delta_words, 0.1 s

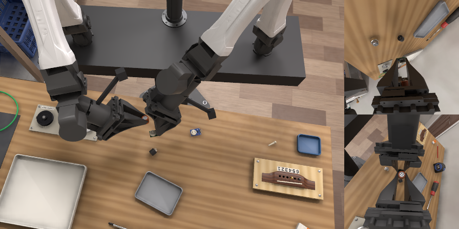R -75 693 251, 74 66 -14, 18 -39 -91, 17. L -33 748 237, -61 66 -45, 19 -42 -89, 21. Camera 838, 0 93 35, 100 0 0

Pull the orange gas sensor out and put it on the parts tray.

R left 4 up 1 near 6 tipnear 6 ccw 4 tipleft 3 close 10 L right 13 down 1 near 3 tipaway 2 ccw 3 close 10
